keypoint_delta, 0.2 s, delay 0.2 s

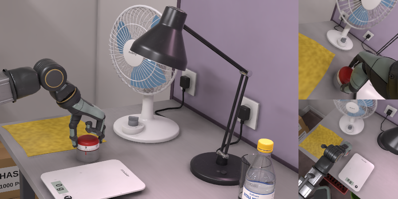R -135 572 1245, 0 100 0, 89 0 46, 36, tips 15 12 124, 15 81 125, 6 44 65, -10 41 57. Camera 625, 2 34 94, 100 -6 0

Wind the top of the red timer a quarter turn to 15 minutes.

R500507500511500509488500490t502532493i504467492m500501498r500501498
